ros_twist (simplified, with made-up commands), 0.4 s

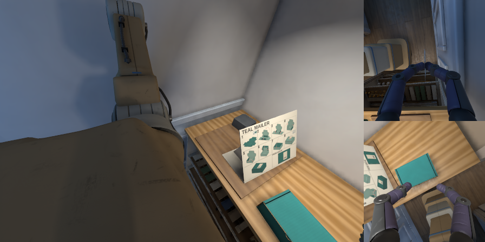R 407 -54 316, 42 -3 -91, -42 -89 -17, 54, tips 0 -36 146, 0 34 146. L -66 604 192, -21 -9 -97, -1 100 -9, 0, tips 0 8 145, 0 -5 145. Base. Head 72 41. Camera 40 84 689, 24 71 -66, 95 -32 0

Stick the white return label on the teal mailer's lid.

right_twist: {linear: {x: 0.001, y: 0.000, z: 0.000}, angular: {x: 0.00, y: 0.00, z: 0.00}}
right_gripper: {position: 0.054}
right_thumb: {thumb_x: 0.000, thumb_y: 0.000, thumb_z: 0.000}
right_index: {index_x: 0.000, index_y: 0.000, index_z: 0.000}
left_twist: {linear: {x: 0.001, y: 0.000, z: 0.000}, angular: {x: 0.00, y: 0.00, z: 0.00}}
left_gripper: {position: 0.000}
left_thumb: {thumb_x: 0.000, thumb_y: 0.000, thumb_z: 0.000}
left_index: {index_x: 0.000, index_y: 0.000, index_z: 0.000}
cmd_vel: {linear: {x: 0.016, y: -0.016}, angular: {z: 0.348}}
head: {pan: 0.00, tilt: 0.00}
